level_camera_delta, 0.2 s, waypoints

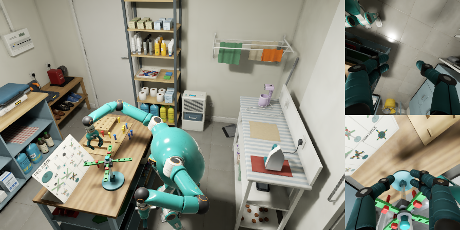R -585 1126 1192, 3 100 -1, 73 -2 68, 32, tips 0 -25 146, 12 24 146, -12 24 146. L -164 1159 634, -1 100 -1, 13 -1 -99, 59, tips 0 39 145, 12 -37 146, -12 -37 146. Base. Camera 2201, -1 58 81, 100 2 0

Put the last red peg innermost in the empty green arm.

R492511532500533501501t500500500i500500500m500500500 L500500500500500500501t500500500i500500500m500500500 B500500500
